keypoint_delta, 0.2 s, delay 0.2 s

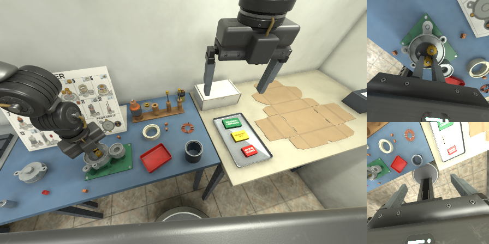R 112 187 245, 0 100 0, 100 0 6, 110. L -314 467 228, -1 100 1, 65 0 76, 20. Base. Camera 562, 0 78 63, 100 0 0

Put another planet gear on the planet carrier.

L500501500510499512490499489 B500500500
